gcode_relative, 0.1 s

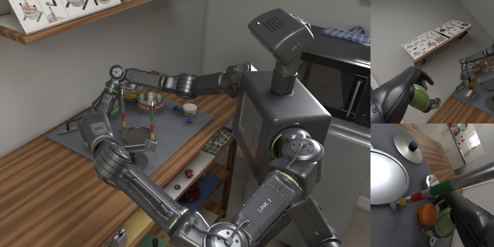R 549 -474 44, 25 -11 -96, 39 92 -1, 37, tips 15 12 124, 15 82 125, 6 45 62, -10 43 56, -22 42 50. L 541 10 343, 18 -68 -71, -19 68 -71, 23, tips 15 -20 125, 15 -74 125, 6 -43 74, -9 -40 66, -21 -39 60. Base. Camera 478 849 933, -17 -81 -56, -98 18 5

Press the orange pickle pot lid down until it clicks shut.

T1 G91 G1 X0.2 Y0.2 Z-0.6 A0.0 B0.0 C0.0 S21.9
T1 M100 (thumb) 0.0 -9.0 1.0
T1 M100 (index) -1.0 8.0 1.0
